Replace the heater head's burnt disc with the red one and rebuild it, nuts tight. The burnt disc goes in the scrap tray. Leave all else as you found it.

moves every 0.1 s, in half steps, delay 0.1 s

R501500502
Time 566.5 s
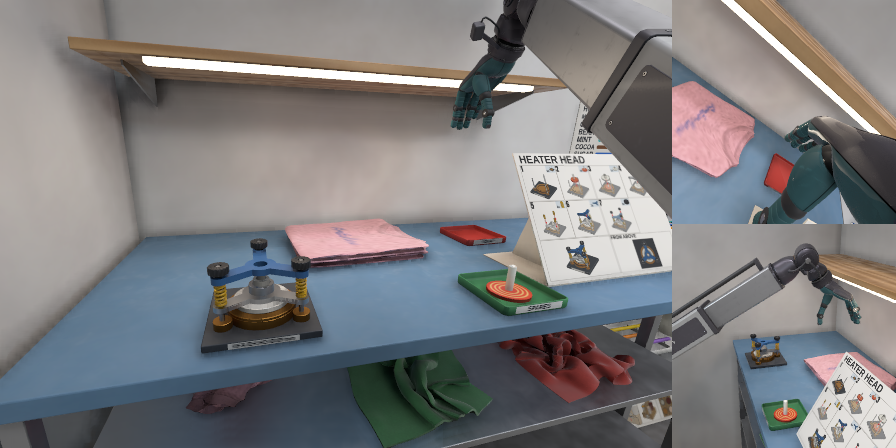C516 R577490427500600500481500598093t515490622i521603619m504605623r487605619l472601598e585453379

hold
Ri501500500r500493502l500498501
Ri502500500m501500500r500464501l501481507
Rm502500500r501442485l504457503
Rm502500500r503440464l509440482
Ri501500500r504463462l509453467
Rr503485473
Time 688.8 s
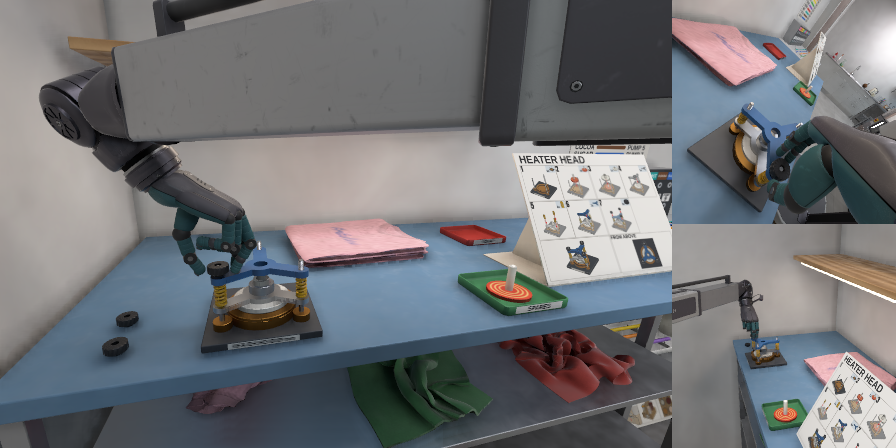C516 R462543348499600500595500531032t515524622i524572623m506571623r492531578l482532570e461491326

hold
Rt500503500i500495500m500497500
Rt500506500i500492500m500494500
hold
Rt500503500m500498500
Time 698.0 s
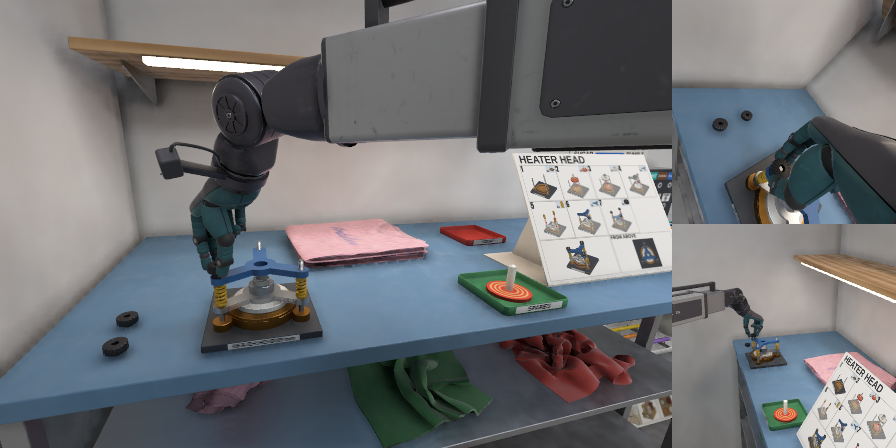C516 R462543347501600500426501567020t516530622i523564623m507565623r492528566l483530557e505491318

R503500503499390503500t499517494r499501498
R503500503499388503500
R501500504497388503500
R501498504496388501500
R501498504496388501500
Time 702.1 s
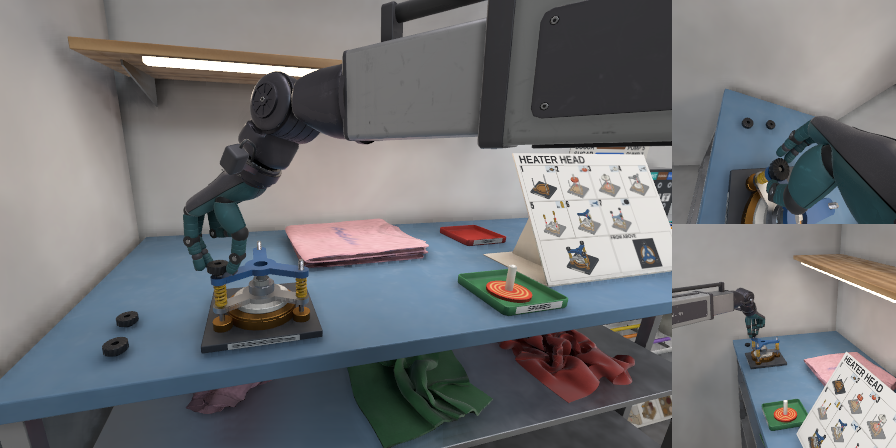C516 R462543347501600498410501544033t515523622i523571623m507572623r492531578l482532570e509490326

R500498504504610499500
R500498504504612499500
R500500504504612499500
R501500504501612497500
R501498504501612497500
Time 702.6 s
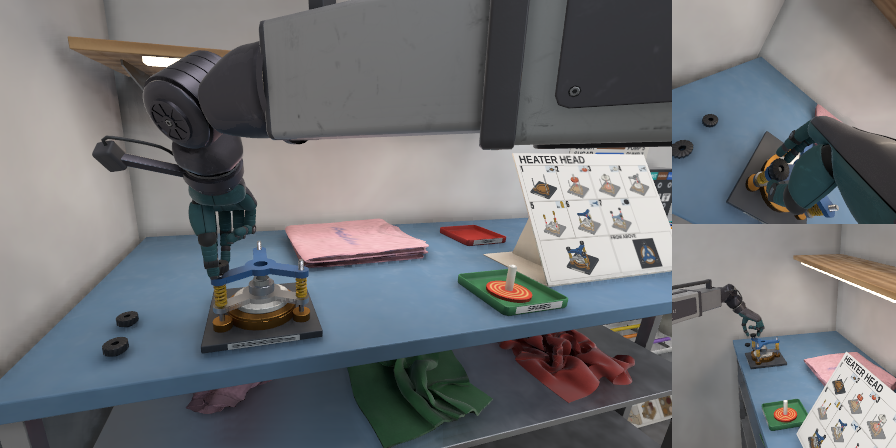C516 R462543347499600499491501600033t515523622i523571623m507572623r492531578l482532570e492490311

R501498504501612497500
R501498504499612498500
R503500503499612496500
R503502503499606496500
R501502504499570496500
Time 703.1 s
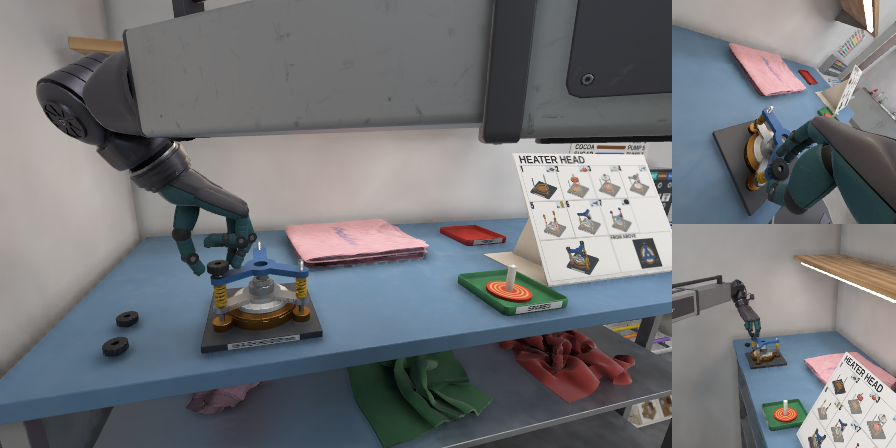C516 R462543348499600500582501558033t515523622i523571623m507572623r492531578l482532570e466490319

hold
hold
hold
hold
R501500502500502500500
Rt500504500i500497500m500496500
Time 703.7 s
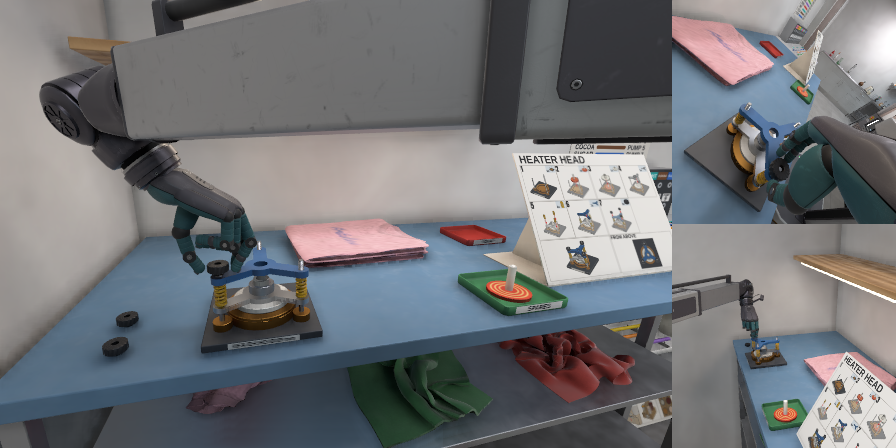C516 R462543348500600500595500531033t515523622i523571623m507572623r492531578l482532570e460491326

Rt500505500i500495500m500494500
R503498503t500505500m500494500
Rt500505500i500495500m500495500
Rt500503499i500499500m500498499
Rt501510497i500497499m500495498r500500497l501499498
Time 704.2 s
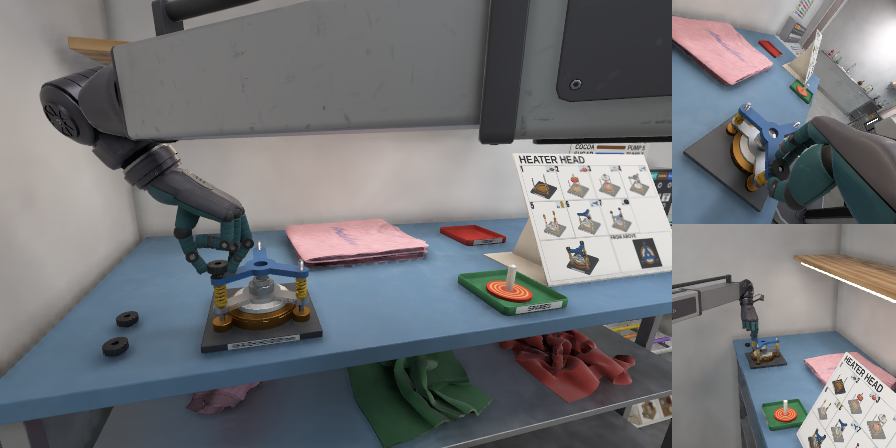C516 R462543348500600500595500530024t515527623i523566623m507566623r492531578l482532570e460491326

Rt501517494i499494498m499492496r500499496l502499496
Rt501518493i499493498m499491496r500499496
R503498501500478500500t501518494i499493499m499490497r500499496l502499496
R501498502500434500500m500491497r500499496l501499496
R501498502501402502500r500499496l501499496
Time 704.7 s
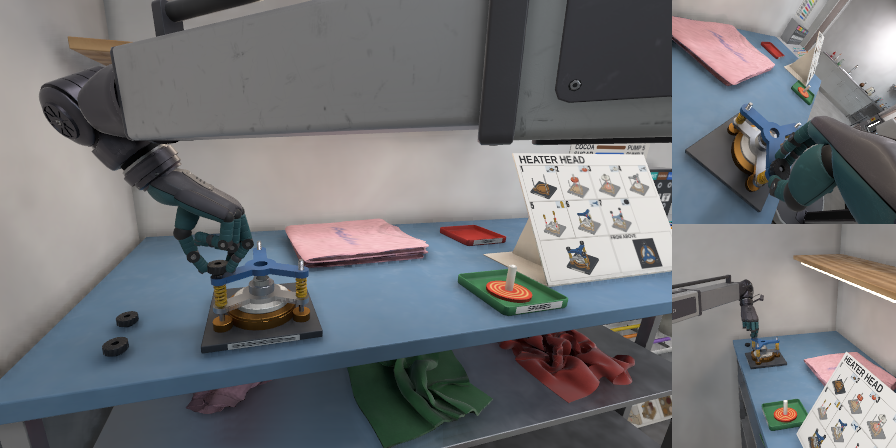C516 R462543348500600500593500536020t516529622i523564622m506565623r492530574l483531566e461491325

R503498501501390502500r500499496l501499496
R501500502500388500500r500499496l501500496
R501500502500386500500t500518494r500499496
R503500501501386502500r500499496
R503500501501388504500r500500496l500501498
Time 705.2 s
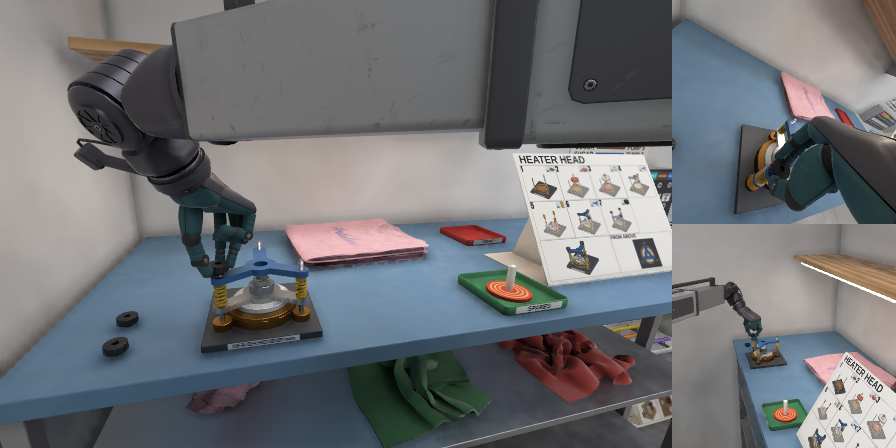C516 R462543348501600499522501597020t516529622i523564623m506565623r492528568l484530559e483491311

R503500501501388502500
R503500501501388502500
R503500501499388503500r499500497
R503500501499390503500
R503500501499392503500
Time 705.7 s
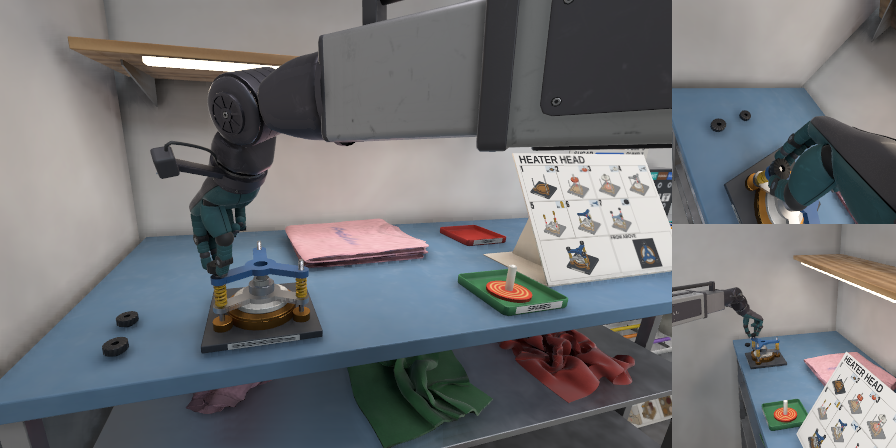C516 R462543347502600500427501568020t516529622i523564623m506565623r492528565l483531557e506490319

R503500503499390503500
R501500504497388503500
R501500504497388503500
R501500502496388501500
R501500502498386501500
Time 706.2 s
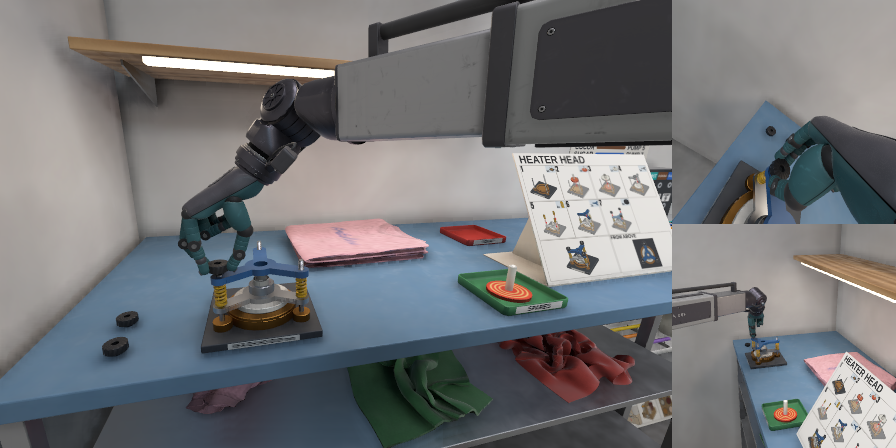C516 R462543347500600501404501473020t515529622i523564623m506565623r492528564l483531557e508491342

R501498504498386501500
R501498504497388499500
R501500502497388499500
R501498502499386498500
R501498502499404498500
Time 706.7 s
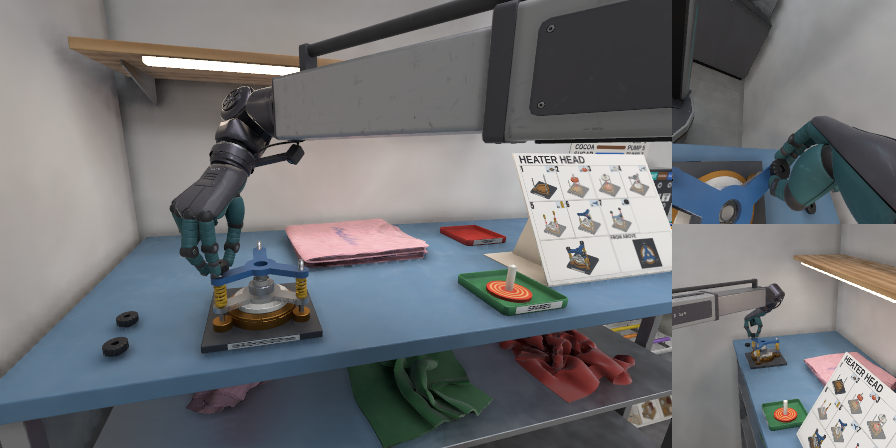C516 R463543347499600501475500403020t515529622i523564623m506565623r492528564l483531557e486491359

R501498502497448497500
hold
hold
R500500500500502500500t500515495m500492497
Rt500506498i500498499m500497499r500500499
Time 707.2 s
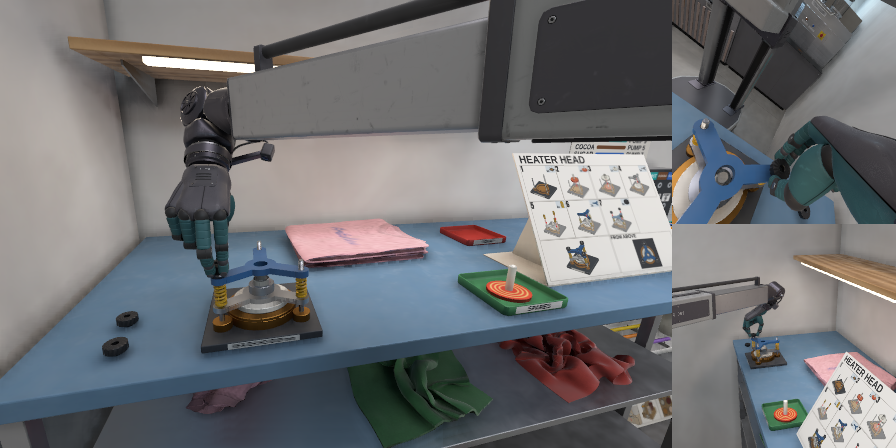C516 R463543348500600499518499402020t516529622i523564623m506565623r492528564l483531557e474491360

R501500502500502500500t500499500i500501500m500501500r500500499l499500500
Rr499500500l499500500
Ri500501500m500501500r499500500l501500500
R503498501500508500500t500499500i500501500m500501500r501500500l501500500
R502498499500546500500t500498500i500502500m500502500r501500500
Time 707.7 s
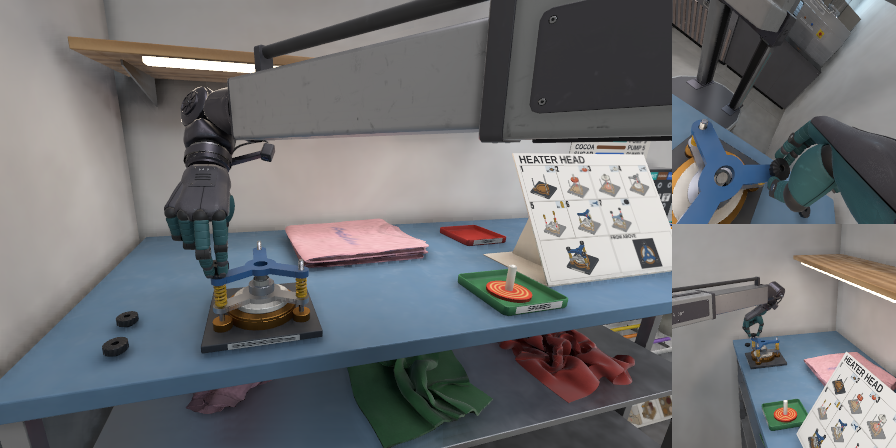C516 R463543347500600500517500401024t516527622i523565623m506566623r491528565l482531556e474491360

R502496499501588502500t500495500i500505500m500505500r500500503l500500502
R503496501501608502500l500500508
R503496501500612500500t499499500r499502507l500499508
R503498501498612501500r500501506l500500506
R500500500499612503500i500501500r500501505
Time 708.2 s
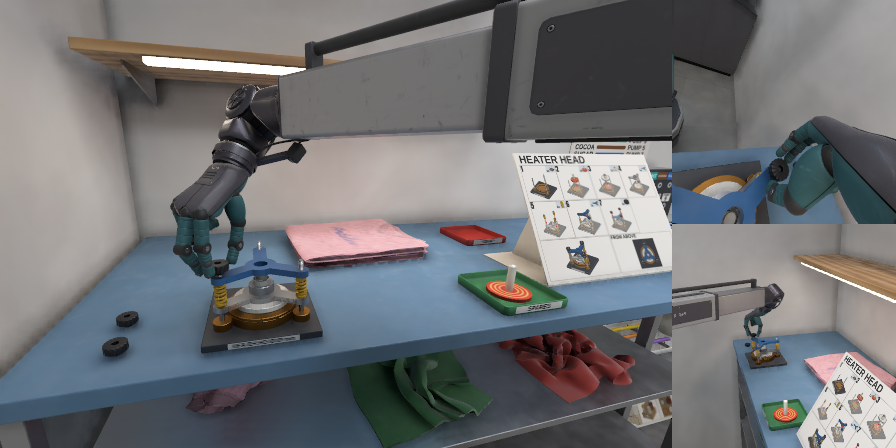C516 R462542347501600500445501416033t515523622i523570623m506571623r492529570l482531562e493490357

R501500502501612502500r500501503l500501502
R503498501503612501500r500501503l500501502
R503498501503612501500r500502504l500502506
R501498502503612501500l500501505
R500498500503610501500
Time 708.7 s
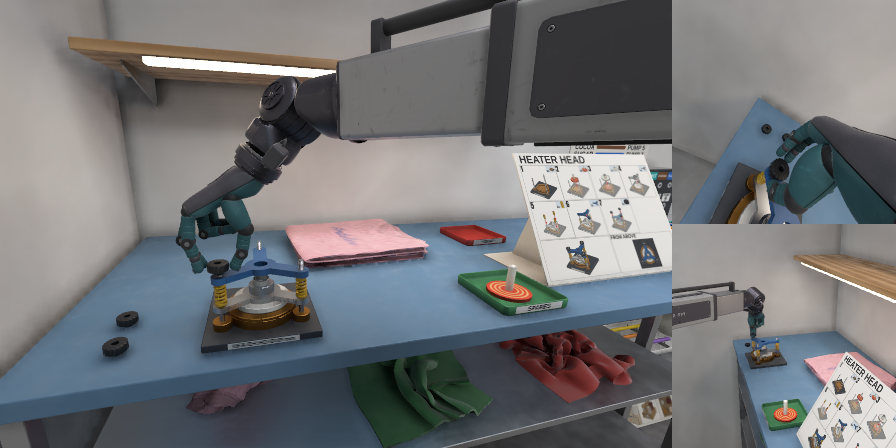C516 R462542347502600499400502505033t515524622i523571623m506572623r492531576l482532567e510490336

R500498500503606501500
R501500502503608501500
R499500503504610500500
R500498504504612499500
R501498504504612499500
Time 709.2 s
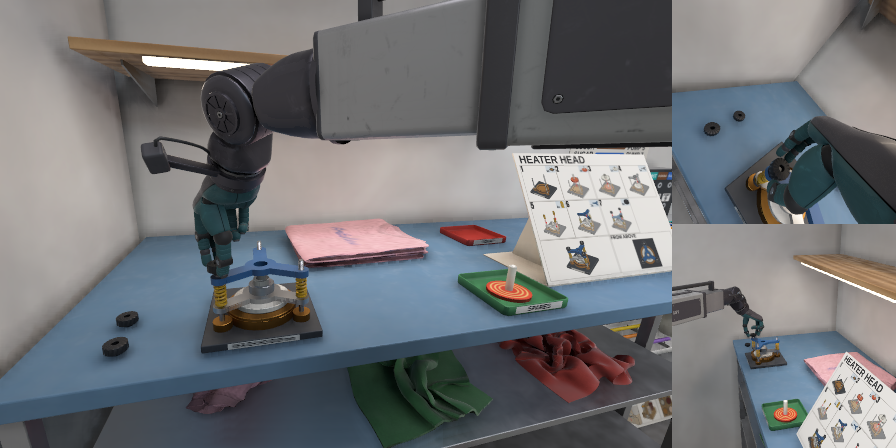C516 R462543347500600498451501587033t515524622i523571623m506572623r492532578l482532570e502490315

R501498504501612497500
R501498504501612497500
R501498504501612497500
R501498504499612498500
R501500502499612496500
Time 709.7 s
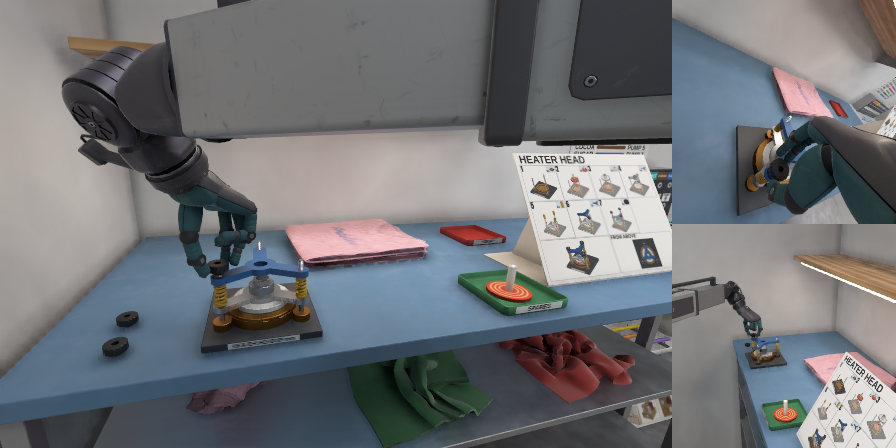C516 R462542348498600500551501586033t515524622i523571623m506572623r492532578l482532570e476490313

R501502504499606496500
R501502504499570496500
R503500503499528496500
R503498501
hold
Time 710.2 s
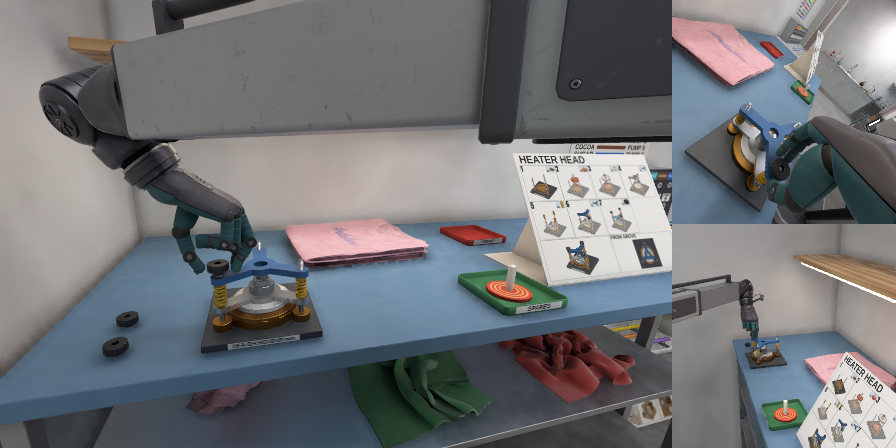C516 R462543348500600500595500530033t515524622i523571623m506572623r492532578l482532570e460491326

Rt500502500m500498500
Rt500505500i500496500m500494500
Rt500505500
Rt500505500i500496500m500494500
Rt500500499i500496500m500494500
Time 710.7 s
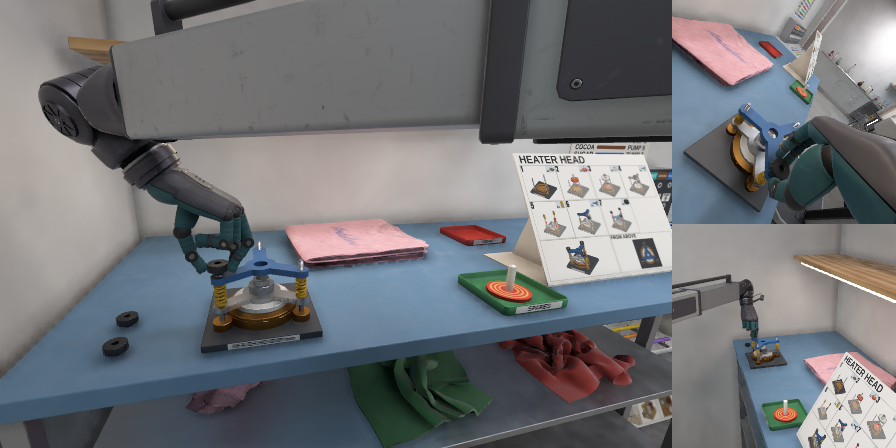C516 R462543348501600500595500530025t515527622i523568623m506566623r492532578l482532570e460491326

Ri500496500m500499499
Ri500496500m500500499
Ri500495500
Rt501506499i500498500m500494499r500499499
Rt501513497i499495499m499491498r500499496l501500497
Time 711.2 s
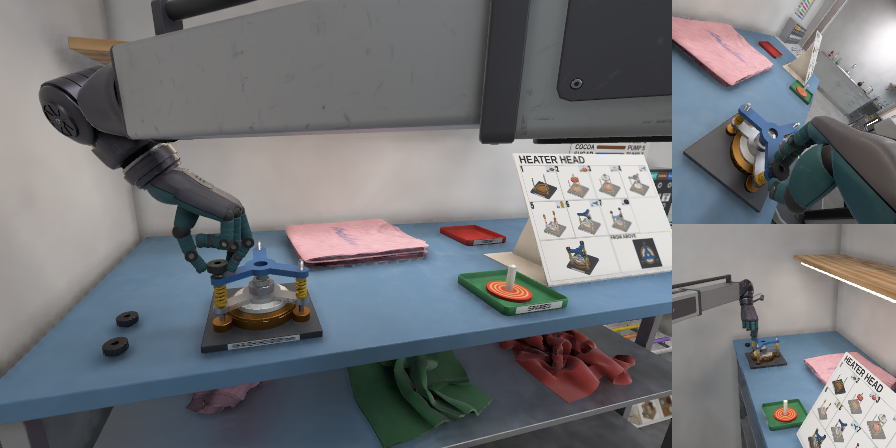C516 R462543348501600500595499530024t515526622i524564623m506566623r492532578l482532570e460491326

R501500502499496503500t502519494i499492498m499489496l501499496
R501500502499458503500t501512496i499494498m500492497r500499496l502499496
R501500502500416500500t501511497r500499496l501499496
R501500502500394500500t501512496m500492497r500499496l501499496
R499500503501388502500t501514496i499493499m499491497r500499496l501499496
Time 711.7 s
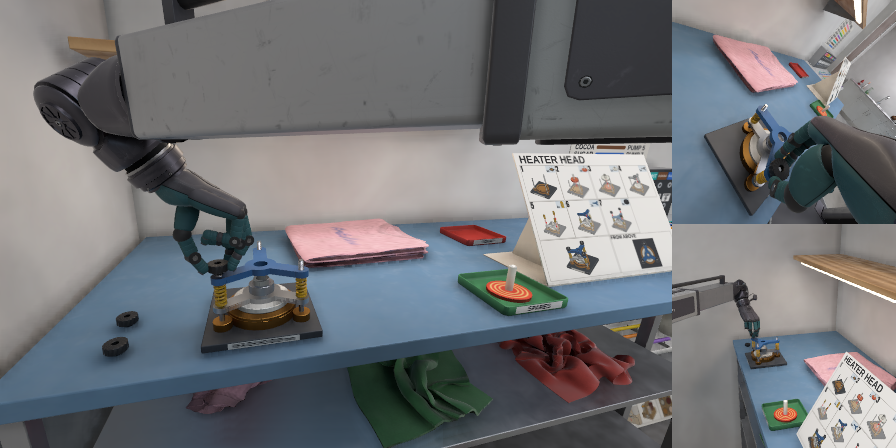C516 R462543348500600499575500566021t515528621i524564623m507564623r492530573l483531564e465491320

R499500503501388502500t501516495i499492498r500499496l501500496
R500500500501388502500t502517495i499491498m500490496r500499496
R500500500501388502500r500499496l500500498
R500500500501388504500i499492498m500491496r500499496l500500498
R502500499500390504500
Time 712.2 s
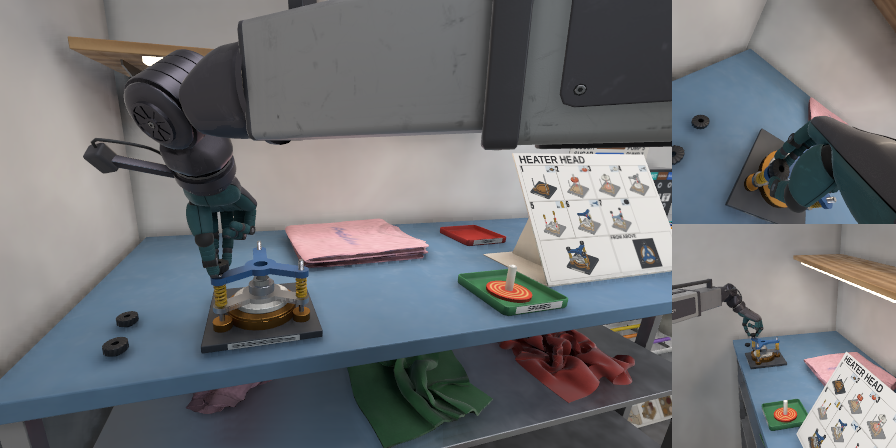C516 R462543348501600499481501598021t515528622i524564623m506563623r492528568l484530559e491490311

R502500499499390503500r500500497l500501499
R502502499501392502500
R503502501499392503500
R503500501499392503500r499500497
R503500501498390501500
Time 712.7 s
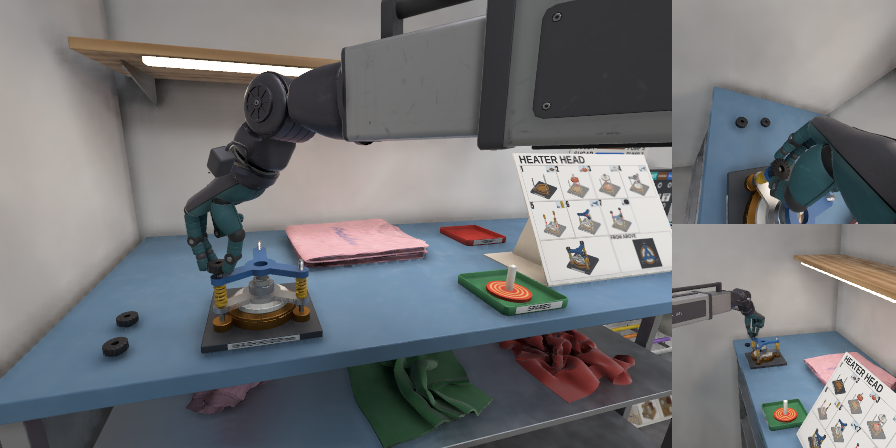C516 R462543347501600500406501535020t515528622i524564623m506564623r492528565l483531557e509490325

R503500501498388501500
R503500501496388501500
R503500501496388500500
R503500501497388499500
R503500503497388499500
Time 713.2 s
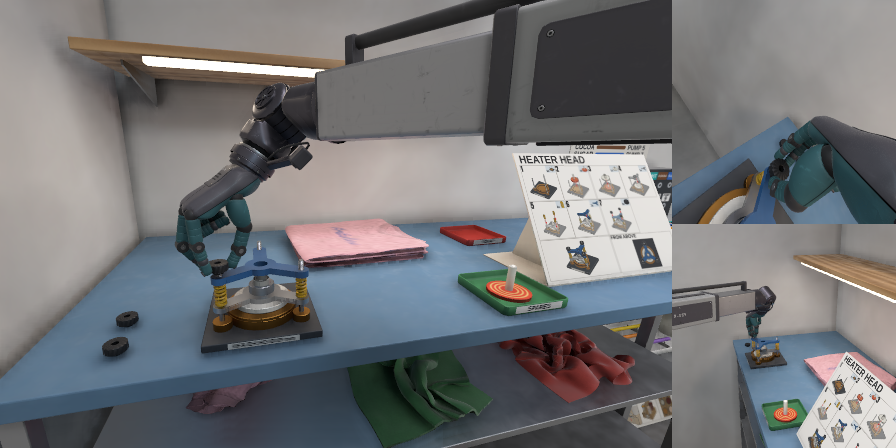C516 R462543347499600501422500437020t515528622i524564623m506563623r492528564l483531557e503491349

R505500502499388496500
R503498503499388496500t500517494m500492497r500501498l501500500
R503494503499392496500
R503484503499432496500
R503472501499484496500
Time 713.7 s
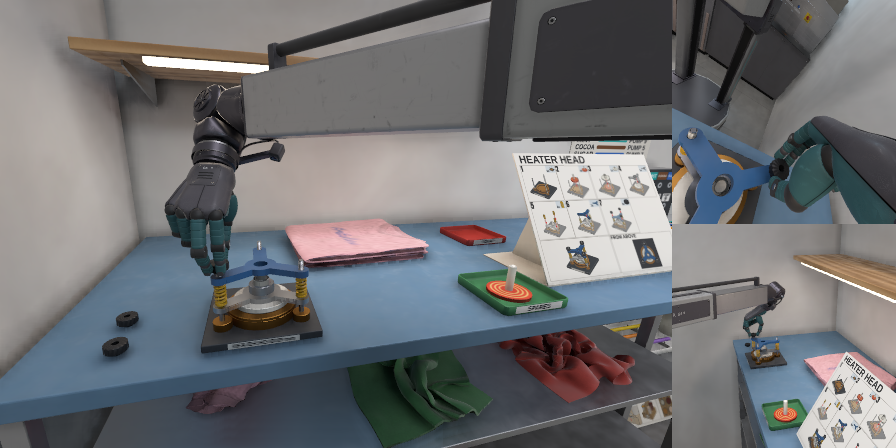C516 R462542347498600500510500400020t515528622i524564623m506564623r492529564l483531556e479490360

R500466506499522496500t501515495m500492497
R494468511499540498500t501511497i499494499m500494498
R483480517499548498500
R476496522499554498500t501513496i499493498m500493497
R468506529500568500500t501515495i498492498m499492497
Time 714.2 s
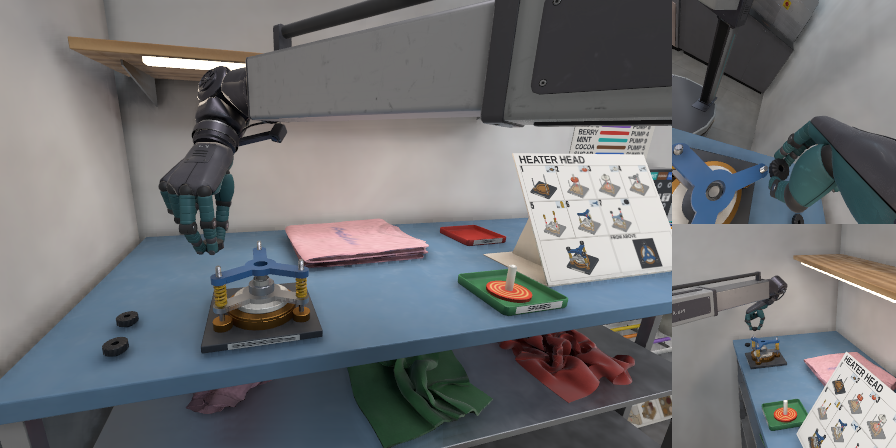C516 R459535350500600500483500402021t515528622i524564623m507564623r492529564l483531556e480484362

R464508533501580502500t501517495i498491498m499491497
R461508537501584502500t502517494
R459510537501586502500
R457510538501588502500
R457510538501590502500
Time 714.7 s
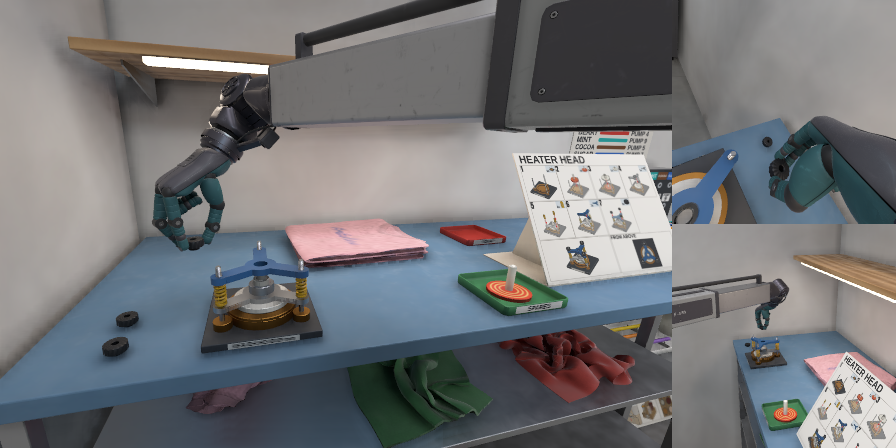C516 R449538359501600499420500440020t515528621i523564623m506564623r492529564l483531556e487486363

R457510538501590502500
R458510536503588501500
R458510536503588501500
R456510536503588501500
R456512536503588501500
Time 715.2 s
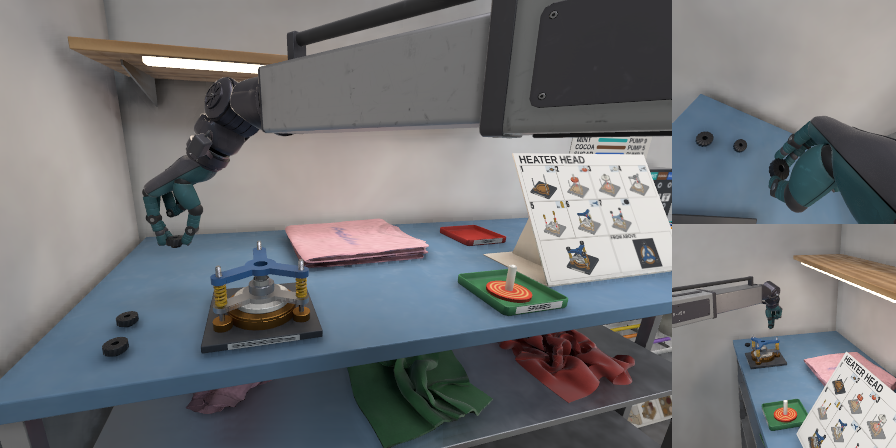C516 R436541368501600498402501518020t515529621i523564623m506564623r492529564l483531556e486489354

R456516536503588501500
R460538535504582500500
R463564532504574499500t500516494i499490497
R475580523502552499500
R487584511502528499500
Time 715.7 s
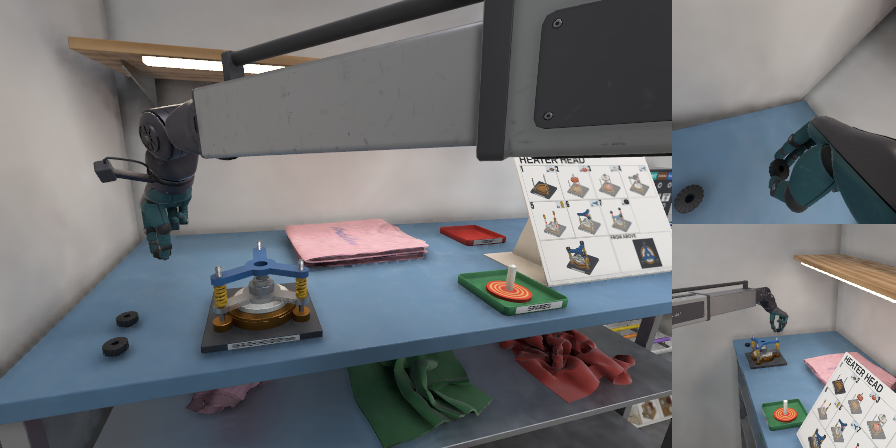C516 R425551377500600498440501580020t514528621i523564623m506564623r492529564l483531556e469496346

R497570503
R499550503
R501528502502500499500t502515496i499492498m500492497
Rt502511497i499494499m500494498
R503502501
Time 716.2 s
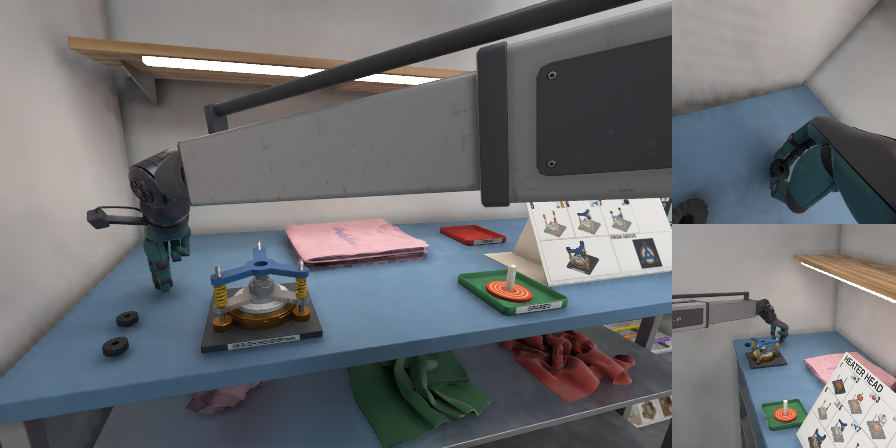C516 R424566378500600500446501584021t513528621i524563622m506564623r492529564l483531556e464510345

hold
hold
hold
R501504502
R501508502501500502500
R501510502
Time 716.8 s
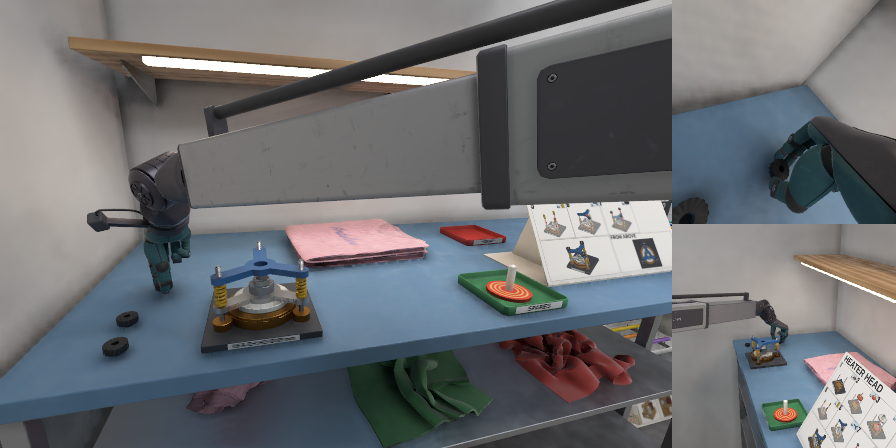C516 R424567378500600500446500584021t514528621i524564623m506564623r492529564l483531556e464511345

R503508501
R503506501
hold
hold
R501500502500498500500t501509498i499495499m500495498r500500499
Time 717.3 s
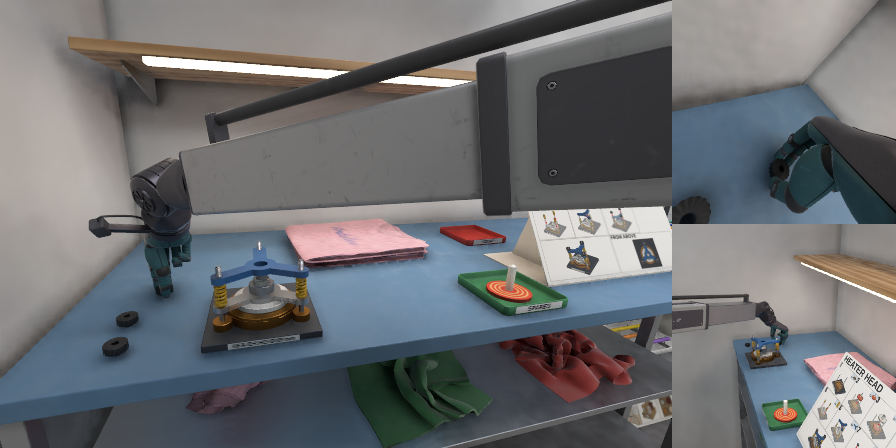C516 R424568378500600500446500584021t514528621i524564623m506564623r492529564l483531556e464513345

Rt500503499i500498499m500498499
R501500502500498500500t500499500i500501500m500501500r499500500l499500500
Rr499500500l499500500
Ri500501500m500501500r500500499l501500500
R503498501t500499500i500501500m500501500r501500500l501500500
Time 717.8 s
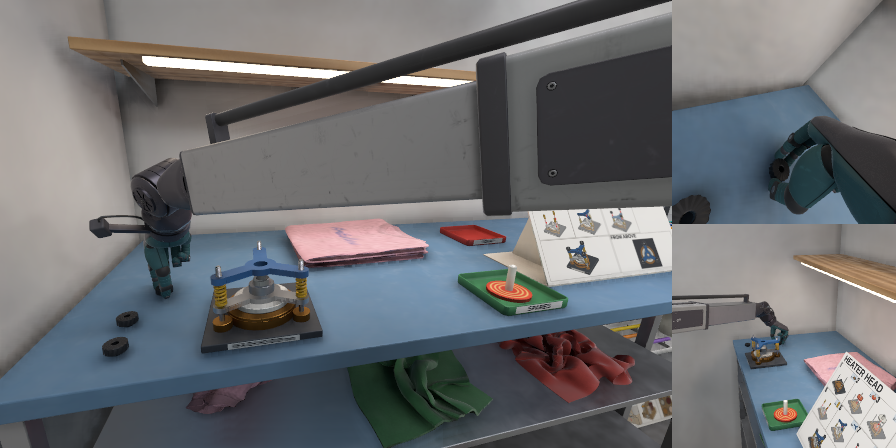C516 R424568378500600500445500583024t514526622i524565623m506565623r492529564l482531556e464513345

R503486501t500497500i500503500m500504500
R501468502t500493500i500507500m500509500r500500503l500500502
R501444502t501491500i500510500m500511499l500500508
R503426501500502500500t501490500i500512500m500511499r499501509l500500510
R509408501t501489500i500512500m500511500r499501506
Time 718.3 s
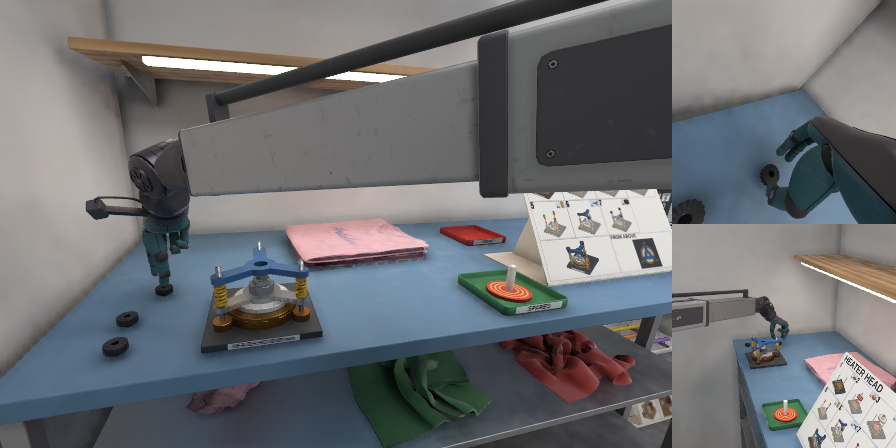C516 R424560378500600500445499583041t515518622i524574623m506575623r492529567l483531560e465507345

R517402500499504498500t500489500i500511500m500511500r499501504l500501506
R541410495497510499500t500489500i500511499m500511500r500501503l500501506
R565426490498514501500t500492500i500508499m500508500r500501503l500501505
R587452488500516500500t500496500r500501503l500501502
R600478487500518500500t500499500i500502500l500501502
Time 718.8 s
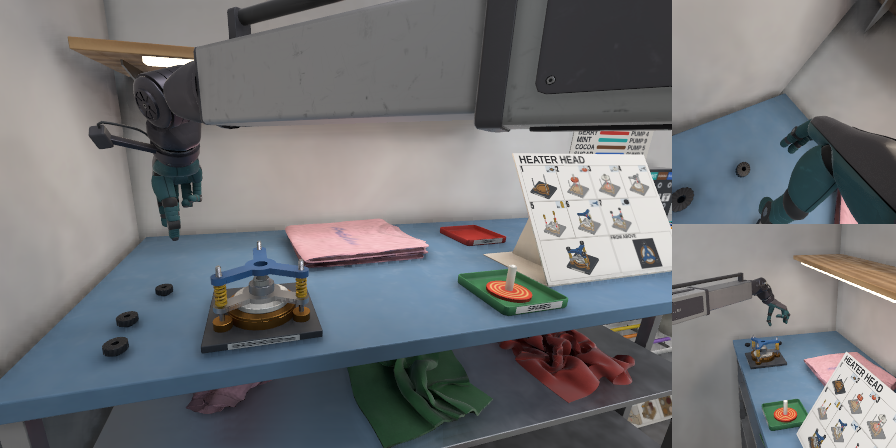C516 R435537376499600500452500588073t515503622i524591622m506591623r492531577l482532569e472487342

R606494485500520500500
R606500485499520498500
R600502487499518498500
R590504489499516498500
R574512491499514498500
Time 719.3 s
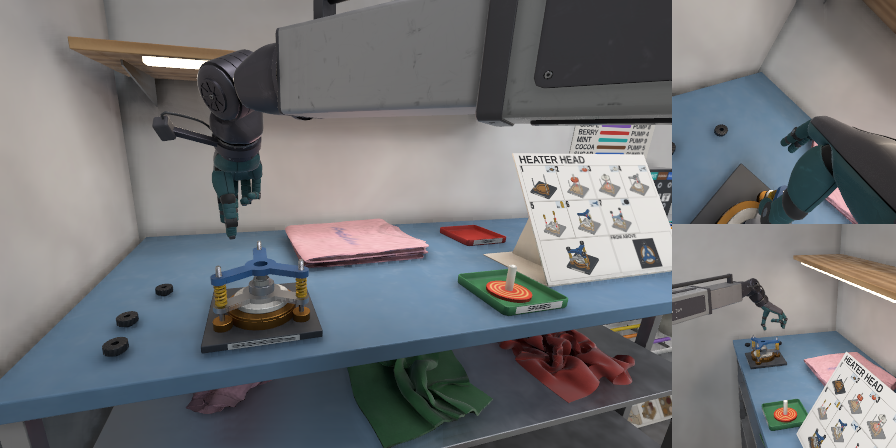C516 R462535372499600500467499595074t515503622i524592622m506592623r492531578l482532570e494484334

R555520494499510498500
R531530497499506498500
R513534499
R503524503
R501510504
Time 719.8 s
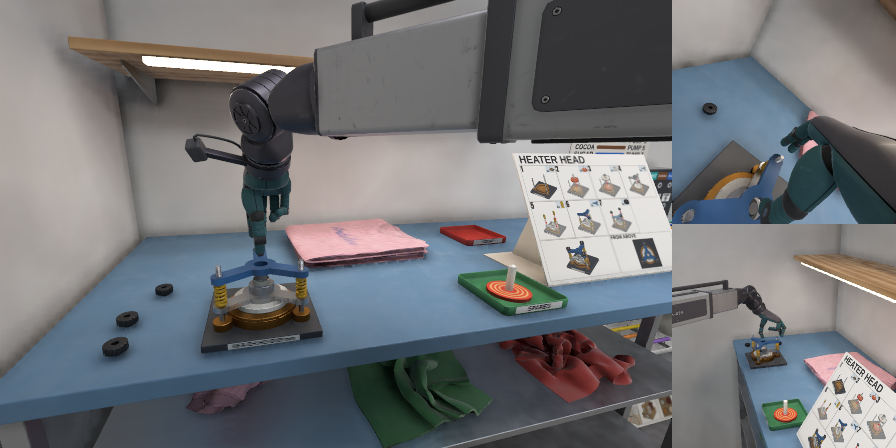C516 R471542370500600500474500596074t515503622i524592622m506592623r492531578l482532570e503489331

hold
hold
hold
R503506501
R502512499
R502516499
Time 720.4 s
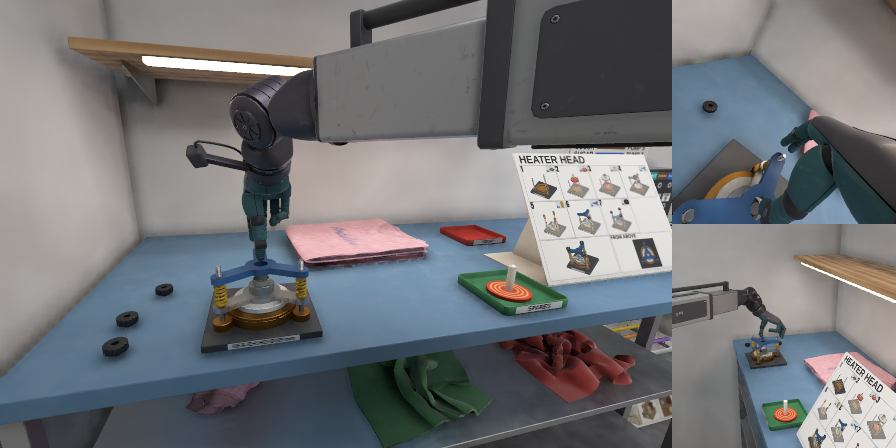C516 R471543370500600500474500596074t515503622i524592622m506592623r492531578l482532570e503491331

R503518501
R503516501
R503510501
R501506502
R501504504
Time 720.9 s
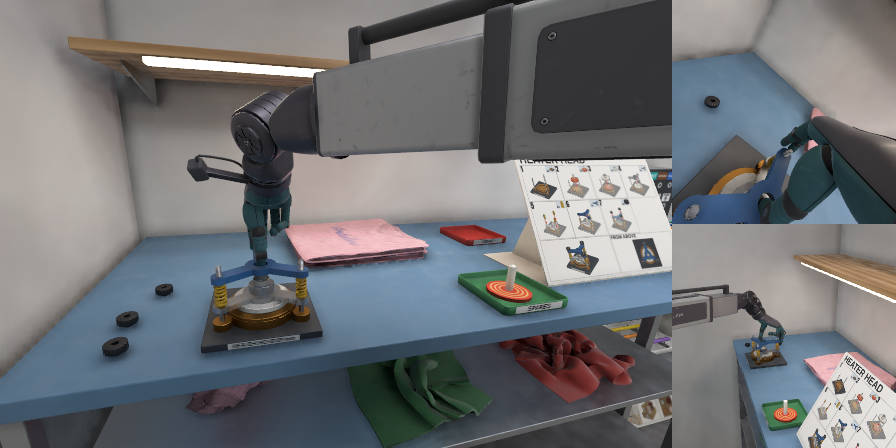C516 R472547370500600500474500596074t515503622i524592622m506592623r492531578l482532570e503494331

hold
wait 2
Rt500503500i500492501m500497500
Rt500504500i500491501m500495500
Rt500504500
Rt500504500i500501500m500495500
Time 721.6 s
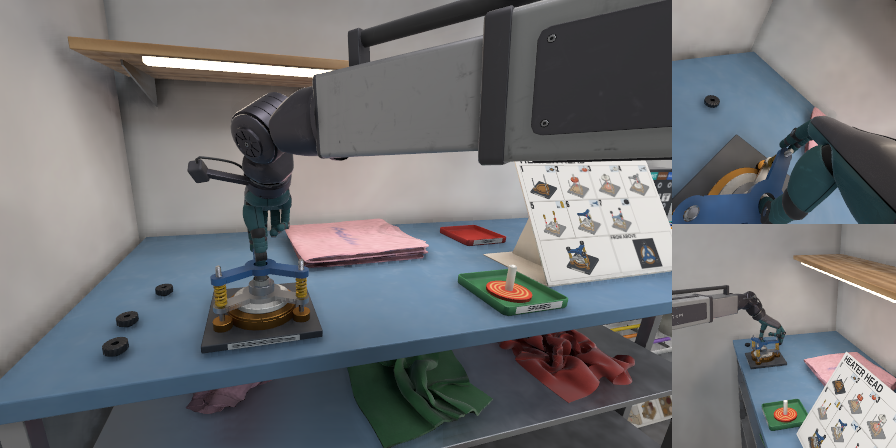C516 R472547370500600500474500596068t515505622i524586623m506589623r492531578l482532570e503495331

Rm500495500
Rt500504500m500495500
Rt500503500i500498500m500498500
Rt500509499i499494500m500495499r500499497l501500498
Rt501516498i499491500m500491498r500499496l502499496
Rt501518498m500490498r500499496
R501492502t501519498i499490500m500488498r500499496l502500496
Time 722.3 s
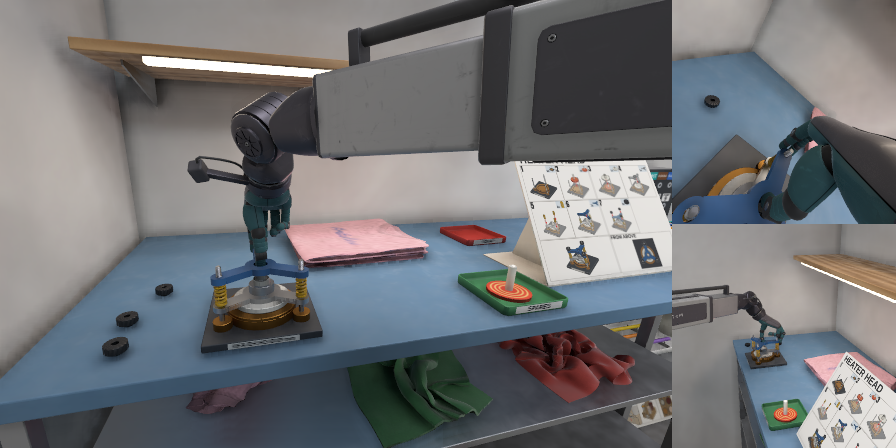C516 R472547370500600500474500596061t515509622i524585623m506585623r492531576l482532568e503495331

R501478502r500499496l502500496
R503464501r500499496l501499496
R503456501r500499496l501499496
R510454503500494500500r500499496l500499496
R523456504500484500500r500499496
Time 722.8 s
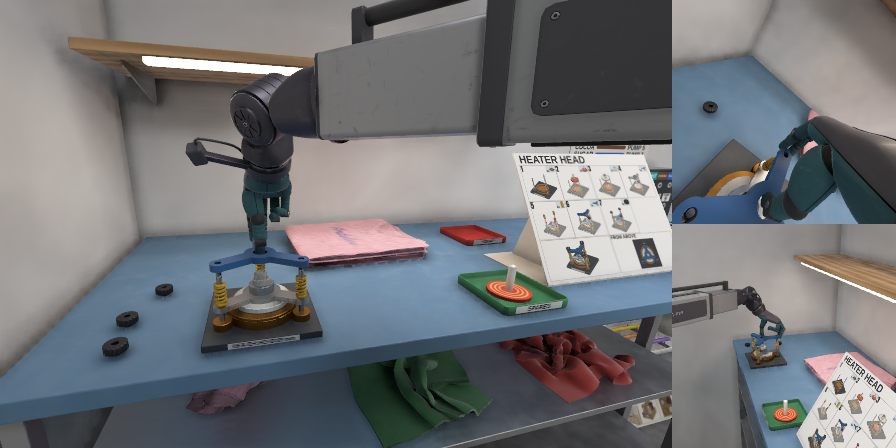C516 R472541370500600500474500596060t515509622i524584623m506584623r492529571l483530562e504489331

R543470507498470501500r500499496l500500498
R561486508498456501500
R581496509500442500500t500519497m500489499r500500497l501501499
R596500510500430500500
R606500513498422501500
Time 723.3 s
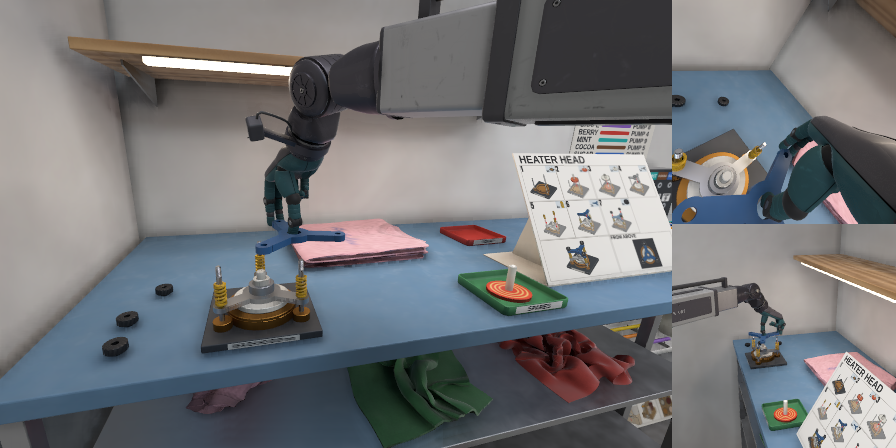C516 R484534371500600500443500582060t515509622i524584623m506584623r492528566l483530558e522484334

R608500514498420501500
R608502514498418501500r500501497
R608504512498418501500
R604516513498422501500
R597538512497430499500
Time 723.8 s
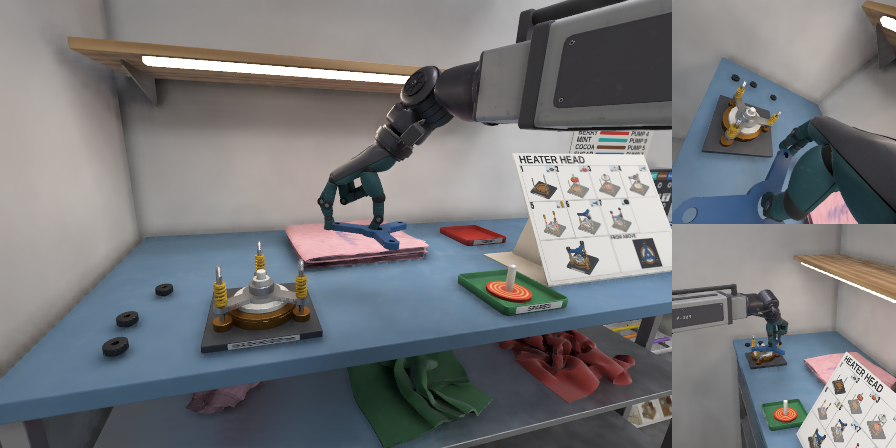C516 R513535374500600501402499522060t515509622i524584623m506584623r493529565l484531557e554484350

R576564509497444499500
R550586506499464498500
R526596505499482496500
R510594503
R503578501
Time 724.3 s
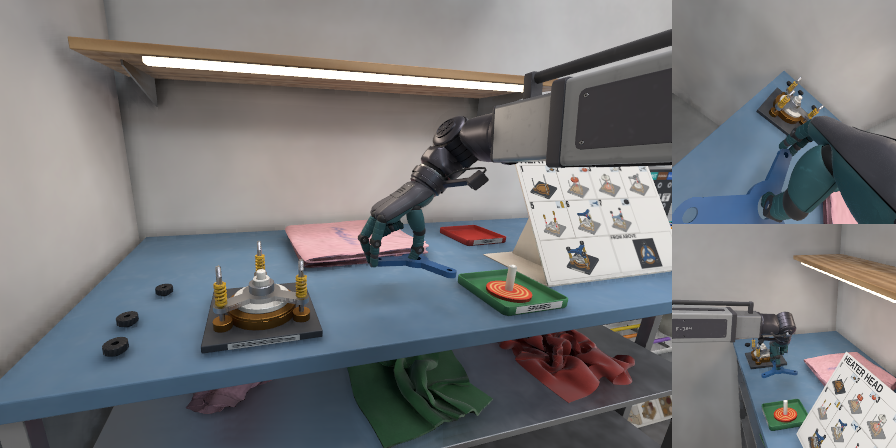C516 R529553376499600500402499479060t515509622i524584623m506584623r493529564l484531557e566499362

R501556502
R503534501500500500500
R503514501
R503502501
hold
